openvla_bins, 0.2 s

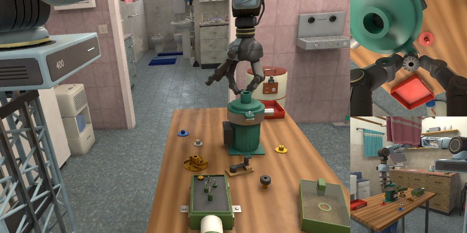R 237 -96 943, 7 92 40, -74 -22 63, 22, tips 0 -20 176, 30 126 156, 0 26 181, -30 126 156. Base. Camera 488, -7 -92 -39

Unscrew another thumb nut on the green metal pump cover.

128 128 128 124 70 103 13 128 128 128 128 128 128 128 128 128 128 128 128 128 128 128
